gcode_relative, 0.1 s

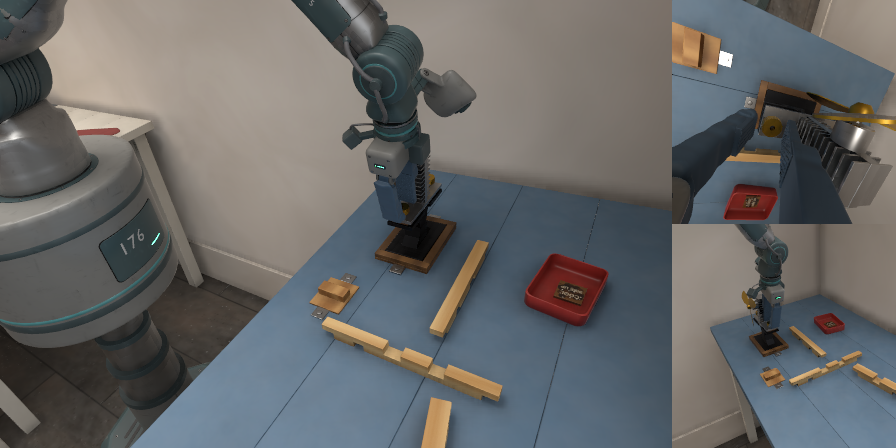R 638 122 932, 2 25 -97, 31 92 24, 34. Base. Camera 733 -509 1340, -28 77 -58, 96 25 -12

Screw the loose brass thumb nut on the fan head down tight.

G91 G1 X-2.5 Y0.2 Z0.1 A0.1 B-1.0 C11.8 S34.4
